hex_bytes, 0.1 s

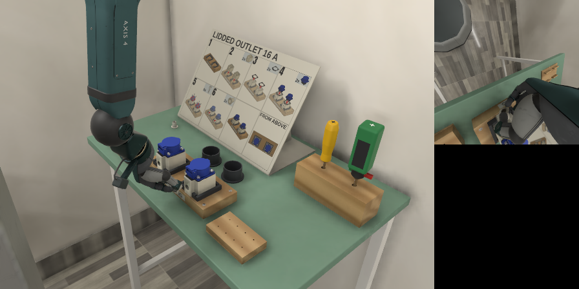R -89 550 672, 78 62 5, -51 60 61, 7, tips 18 30 107, 18 62 109, 6 44 70. Base. Camera 608, 0 54 84, 100 -1 0

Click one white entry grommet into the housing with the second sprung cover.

7F280E8408087FF7FBF1A800800800800800800800800800800800800
